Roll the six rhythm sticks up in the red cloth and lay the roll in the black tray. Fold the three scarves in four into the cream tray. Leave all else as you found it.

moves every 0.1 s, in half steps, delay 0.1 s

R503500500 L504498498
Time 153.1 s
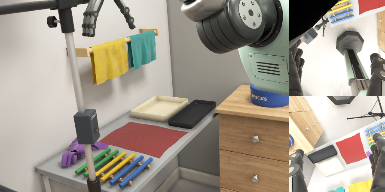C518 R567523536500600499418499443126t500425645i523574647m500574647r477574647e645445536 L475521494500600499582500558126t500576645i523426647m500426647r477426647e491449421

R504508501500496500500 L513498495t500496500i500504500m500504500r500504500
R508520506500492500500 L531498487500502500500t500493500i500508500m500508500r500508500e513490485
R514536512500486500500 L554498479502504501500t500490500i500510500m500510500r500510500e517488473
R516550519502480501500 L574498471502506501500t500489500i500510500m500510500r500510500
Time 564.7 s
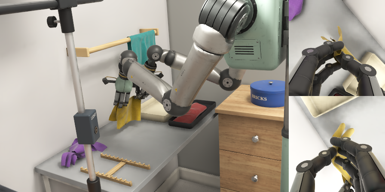C518 R486618625461590519555539426000t500491644i523497643m500509647r477500646e587596587 L464617599472592527494471595000t500506643i523503643m500488647r477506643e523591509

R470486515506478502500 L498490496513470499500
R471486516504480501500 L498488496513468499500
R471486514504480501500 L497488498513470499500
R476488510504484501500 L497490498510476500500
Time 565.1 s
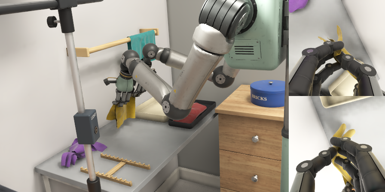C518 R479616629458589516566542438000t500491644i523497643m500509647r477500646e580593588 L463615599466590528472462588000t500506643i523503643m500488647r477506643e522592505

R484490508503488500500 L500494497507482497500
R492494504 L502496497504490498500
hold
hold
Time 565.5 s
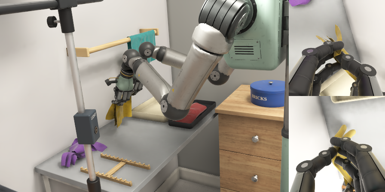C518 R475615630457589513572543446000t500491644i523497643m500509647r477500646e576590590 L463614599463588529459457581000t500506643i523503643m500488647r477506643e521592505

hold
hold
hold
B500500493
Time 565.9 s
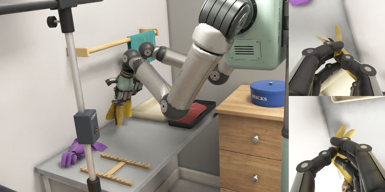C518 R475615630457589513572543446000t500491644i523497643m500509647r477500646e576590590 L463614599463588529459457580000t500506643i523503643m500488647r477506643e521592505

B500500479
B500500463
B500500450
B500500441
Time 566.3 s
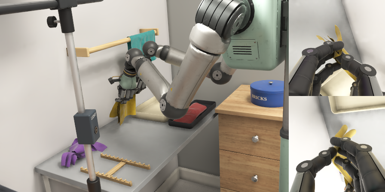C518 R482615637458589516569543441000t500491644i523497643m500509647r477500646e581590591 L468614607465588531464457583000t500506643i523503643m500488647r477506643e520592510

L503498500 B500500435
B500500433
B500500438
B500500446
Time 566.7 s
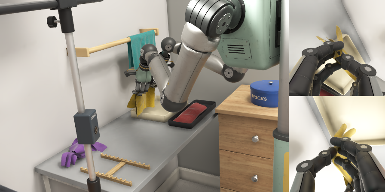C518 R509615658461589524556543429000t500491644i523497643m500509647r477500646e596590594 L489614631471588537481457588000t500506643i523503643m500488647r477506643e521592525

B500500459
B500500476
B500500491
hold
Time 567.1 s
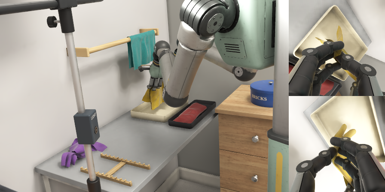C518 R529615670464589528546543423000t500491644i523497643m500509647r477500646e607590594 L505614645476588540492457590000t500506643i523503643m500488647r477506643e524591536

hold
hold
hold
R501498498500500500500
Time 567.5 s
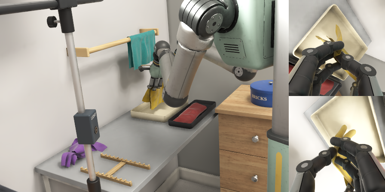C518 R528615669465589529546543423000t500491644i523497643m500509647r477500646e607590594 L505614644476588540492457590000t500506643i523503643m500488647r477506643e524591536

hold
hold
hold
hold
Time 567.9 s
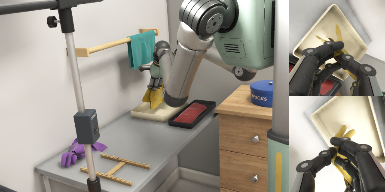C518 R528615669465589528547543423000t500491644i523497643m500509647r477500646e607590594 L505614645476588540492457590000t500506643i523503643m500488647r477506643e524592536

L501498498
hold
hold
hold
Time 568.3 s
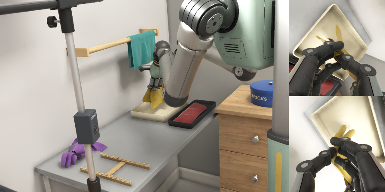C518 R528615669465589528547543423000t500491644i523497643m500509647r477500646e607590594 L505614645476589540492457590000t500506643i523503643m500488647r477506643e524591536

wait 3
R497498505502498501500 L496498502502498501500
R490500510502498504500 L491500509502494504500
R485502518504496505500 L485502514503492507500
R478502524505494506500 L482502519504490508500
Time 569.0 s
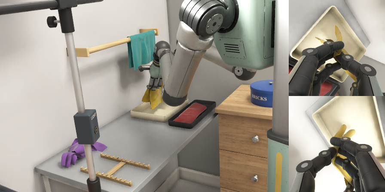C518 R526615671463588529547545424000t500491644i523497643m500509647r477500646e607589596 L504614646474588540491456589000t500506643i523503643m500488647r477506643e523591537

R474500526505492506500 L479504519504490508500
R476502527505492506500 L478504521506490509500
R477502525507494507500 L481504521506490509500
R477502525507494507500 L481504521504488508500
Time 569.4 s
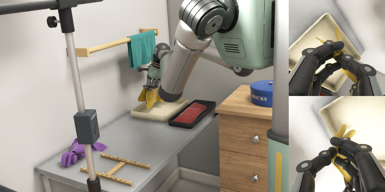C518 R521616677457585530549550429000t500491644i523497643m500509647r477500646e607586601 L499616651465584541487452587000t500506643i523503643m500488647r477506643e519588540

R477506525505494506500 L482508519504490505500e512484528
R474510523507494505500 L482512519504492505500e520486527
R475514522508494503500 L480516518504492505500e523488526
R479516519506494502500 L481516516502492504500e523488526
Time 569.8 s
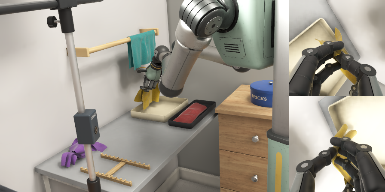C518 R515618683453582532551555433000t500491644i523497643m500509647r477500646e608583607 L494618656459582540483449585000t500506643i523503643m500488647r477506643e521584545

R477516518506494502500 L482520515503492502500
R477520518506494502500 L482520515503492502500
R485524514506494502500 L489524509503492502500
R495528507507494500500 L497528505502492501500
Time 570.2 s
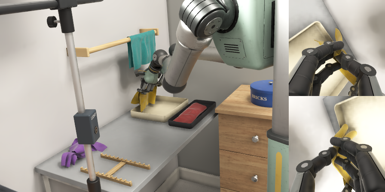C518 R510623688451581532553558438000t500491644i523497643m500509647r477500646e606579611 L490623660455580539478447582000t500506643i523503643m500488647r477506643e525582550

R508528496504496498500 L508530496500494500500
R516526487502496497500 L518526488498496499500
R523520482498498496500e508514489 L525522481497498498500
R528518481496500495500e508514486 L528518478495500497500
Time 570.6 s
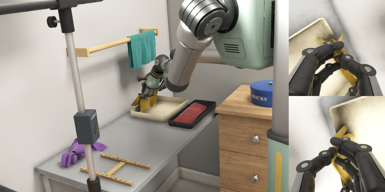C518 R512629687451581533557558442000t500491644i523497643m500509647r477499646e608580612 L492629660454581537475448582000t500506643i523503643m500488647r477506643e527582551

R529516479496500492500 L528516478493502495500
R527516480496500492500 L527516480492500494500
R528518481495500494500 L527516480492500494500
R528518481495500494500 L525518481492502494500
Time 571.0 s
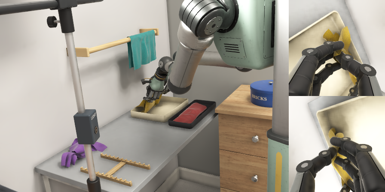C518 R518634683455584530560553440000t500491644i523497643m500509647r477499646e611583609 L498634655457584533473453584000t500506643i523503643m500488647r477506643e529584549

R525520481494500491500 L525520481490502493500
R524520483494500488500 L524520483489502492500
R524522483492500490500 L523522482489502492500
R523524482492500490500 L522524483490504493500
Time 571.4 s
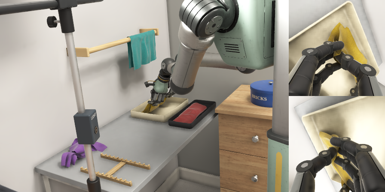C518 R524638679461588526563546437000t500491644i523497643m500509647r477499646e613585607 L504638652462588527473461588000t500506643i523503643m500488647r477506643e532584549

R523524482492500490500 L522524483491504491500
R522524483494500488500 L522524483491504491500
R519526484494500488500 L518526485490504490500e508498503
R516528487494500488500 L515528486491504489500
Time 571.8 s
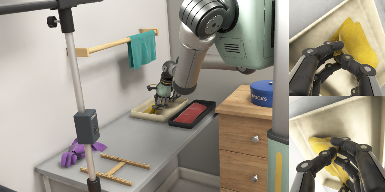C518 R529645676468593521567537435000t500491644i523497643m500509647r477499646e613586607 L509644649468592521473469591000t500506643i523503643m500488647r477506643e534585549

R511522491494500491500 L511522488494502491500
R510516492495500494500 L510516490495502494500
L507508493
L502500497
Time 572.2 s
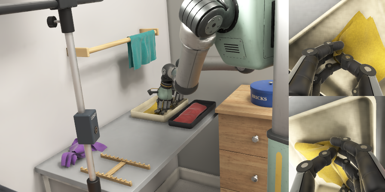C518 R532650674474595517569530434000t500491644i523497643m500509647r477499646e612585607 L511649647474595517473476593000t500506643i523503643m500488647r477506643e536585549

hold
R500498497
hold
hold
L498498496
R500496497 L498496496
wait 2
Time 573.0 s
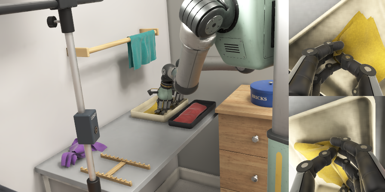C518 R531650674474595517569530434000t500491644i523497643m500509647r477499646e612585607 L511649647474595517473476593000t500506643i523503643m500488647r477506643e536585549

hold
R502500497t500511495i500502501m500491497r500496498 L501500496500502500500t500492496i500498501m500508497r500498501
R503504495t500501498i500511502m500500498r500507500 L502504494t500502499i500488503m500501498r500488503
R503504495t500489500i500520503m500509499r500517500 L503504495500502500500t500514501i500480503m500493499r500479503
R503502495t500485501i500516502m500513500r500521501 L503502495t500518502i500483503m500490500r500476503
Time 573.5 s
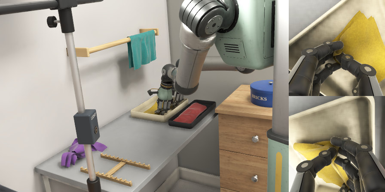C518 R532650673474595517569531434001t500491644i523503644m500510646r477502646e612585607 L511650646474595517474476594001t500507643i523498644m500488647r477500645e536585549

R502502497i500516502r500517501 L502500497t500516502i500483502r500482502
R502500497i500511501 Lt500509501i500490501
Ri500510501 Lm500498500r500492501
Ri500508500 Lr500492501
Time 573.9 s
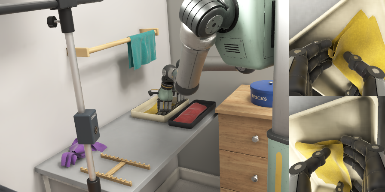C518 R532650673474595517569530434026t500477645i523519646m500522647r477521647e612585607 L512650646474595518475476594027t500523645i523479647m500479647r477483646e536585549

Lr500492501
Lr500492501
Lr500492502
hold
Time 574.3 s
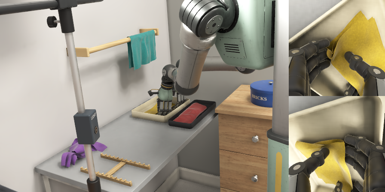C518 R532651673474595517569530434028t500476645i523524646m500522647r477522647e612585607 L512650646475595518475476594028t500524645i523478647m500478647r477480645e536585549

Ri500502501 Lr500493502
Ri500501501 Lr500493502
Lr500492503
hold
Ri500499500
R501492498 L499496494499502502500
R500484500 L498488496
R500476500i500499500 L498480496499502502500
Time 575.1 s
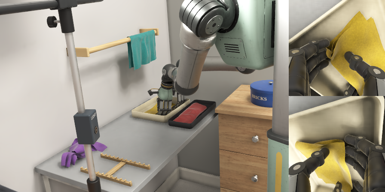C518 R532650674474595517568530434028t500476645i523523647m500522647r477522647e612585607 L512649646474595517475476594028t500524645i523478647m500478647r477474648e536585549

R500468500e491498496 L498470496499504502500r500499500
R501468498502500501500 L499466494499506502500r500504499e496496502
R503468500503500502500 L497468493499510504500r500506499e498498503
R503468502502502504500 L497468493500514507500r500505499
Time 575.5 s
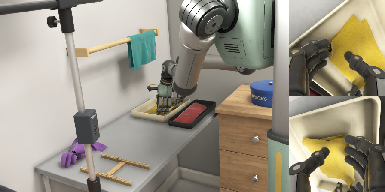C518 R532644674473595517568531434028t500476645i523523647m500522647r477522647e612586605 L511644646474595518479477595028t500524645i523478647m500478647r477474648e534585548

R505468503504500505500 L496468492499514509500r500503499
R503468502504500505500 L496470492497514508500
R506470502502500504500 L497470493500514507500
R504474501502500504500 L499474494501510506500
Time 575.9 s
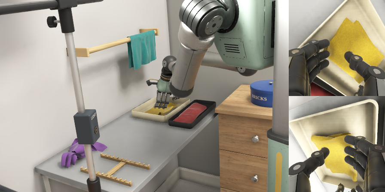C518 R533637675470593520567536435028t500476645i523523647m500522647r477522647e612587604 L510636645470593520493476597028t500524645i523478647m500478647r477478647e530587546

R503482500 L497482493499506504500
R500488500 L500490497499504502500
L500496497
hold
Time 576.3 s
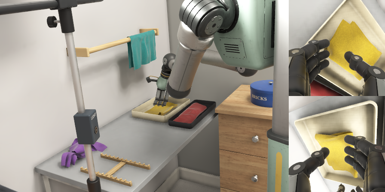C518 R533634676469593520566537435028t500476645i523523647m500522647r477522647e612587604 L510634644469593521496477597028t500524645i523478647m500478647r477478647e528587545

hold
R501498496502500501500t500499500i500501500m500501500r500501500 L499496494499508502500t500501500i500499500m500498500r500499500
R501496498t500496500i500503500m500504500r500504500 L497494493498516503500t500504500i500496500m500496500r500496500
R503494500503498502500 L497494490497524505500
